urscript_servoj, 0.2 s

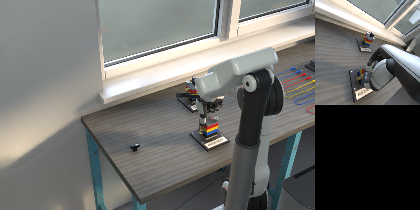R joints 18 -4 129 -46 26 47, 538 -193 93, 2 -4 -100, 77 -63 4, 14, tips 24 41 154, 25 92 156, 8 62 105, -14 57 94, -30 55 84. Torso joints 348. Base. Camera -514 642 1128, 70 -41 -59, -50 -86 0
servoj([0.3163, -0.0662, 2.2518, -0.7986, 0.4477, 0.8156])
rq_move(228)
set_thumb([0.024, 0.041, 0.154])
set_index([0.025, 0.092, 0.156])
set_middle([0.008, 0.062, 0.105])
set_ring([-0.014, 0.057, 0.094])
set_little([-0.030, 0.055, 0.084])
set_torso([0.348])
set_base([0.000, 0.000, 0.0000])

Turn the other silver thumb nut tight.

servoj([0.3604, -0.0738, 2.2619, -0.5850, 0.3541, 0.5529])
rq_move(227)
set_thumb([0.024, 0.040, 0.155])
set_index([0.025, 0.091, 0.156])
set_middle([0.008, 0.062, 0.106])
set_ring([-0.014, 0.057, 0.093])
set_little([-0.029, 0.055, 0.085])
set_base([0.000, 0.000, 0.0005])
